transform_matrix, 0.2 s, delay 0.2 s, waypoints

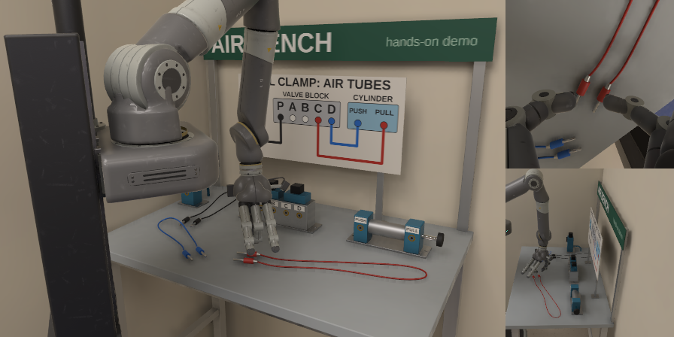R 329 230 53, -3 -14 -99, -16 -98 14, 33, tips 0 -29 158, 30 123 158, 0 27 160, -30 123 158. Base. Camera -45 -841 577, 32 91 -28, 94 -34 -3
matrix: 0.986 -0.162 -0.028 0.329 -0.164 -0.977 -0.139 0.230 -0.005 0.142 -0.990 0.053; gripper: 0.033; thumb: 0.000 -0.029 0.158; index: 0.030 0.123 0.158; middle: 0.000 0.027 0.160; ring: -0.030 0.123 0.158
base: 0.000 0.000 0.000

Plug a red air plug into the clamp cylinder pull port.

matrix: 0.986 -0.162 -0.024 0.329 -0.164 -0.977 -0.138 0.230 -0.001 0.140 -0.990 0.049; index: 0.030 0.125 0.157; ring: -0.030 0.125 0.157
